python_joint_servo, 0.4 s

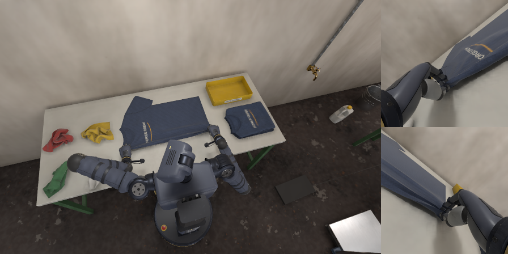R joints -23 29 10 133 -164 45 -164, 453 -310 827, 47 1 -88, 88 2 47, 0, tips 15 43 123, 19 59 126, 3 57 125, -12 53 122, -27 54 109. L joints -66 125 6 135 -28 -72 139, 443 301 826, 47 0 -88, -88 -2 -47, 2, tips 17 -42 122, 22 -59 125, 4 -59 126, -13 -55 122, -28 -57 110. Torso joints 640. Base. Camera -212 84 2170, 47 -17 -87, -26 -96 5
right.servo_j([-0.403, 0.499, 0.169, 2.315, -2.860, 0.786, -2.859])
right.gripper.move(0.000)
right.move_thumb(0.015, 0.043, 0.123)
right.move_index(0.019, 0.059, 0.126)
right.move_middle(0.003, 0.057, 0.125)
right.move_ring(-0.012, 0.053, 0.122)
right.move_little(-0.027, 0.054, 0.109)
left.servo_j([-1.144, 2.175, 0.105, 2.354, -0.484, -1.258, 2.433])
left.gripper.move(0.002)
left.move_thumb(0.017, -0.042, 0.122)
left.move_index(0.022, -0.059, 0.125)
left.move_middle(0.004, -0.059, 0.126)
left.move_ring(-0.013, -0.055, 0.122)
left.move_little(-0.028, -0.057, 0.110)
torso.move(0.640)
base.move(0.000, 0.000, 0.000)

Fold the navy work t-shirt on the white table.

right.servo_j([-0.403, 0.502, 0.173, 2.327, -2.858, 0.799, -2.854])
right.gripper.move(0.027)
right.move_thumb(0.015, 0.022, 0.125)
right.move_index(0.022, 0.070, 0.125)
right.move_middle(0.004, 0.070, 0.125)
right.move_ring(-0.013, 0.068, 0.121)
right.move_little(-0.028, 0.070, 0.109)
left.servo_j([-1.113, 2.165, 0.089, 2.370, -0.480, -1.251, 2.422])
left.gripper.move(0.029)
left.move_thumb(0.015, -0.021, 0.125)
left.move_index(0.021, -0.071, 0.125)
left.move_middle(0.004, -0.071, 0.125)
left.move_ring(-0.013, -0.070, 0.122)
left.move_little(-0.028, -0.072, 0.109)
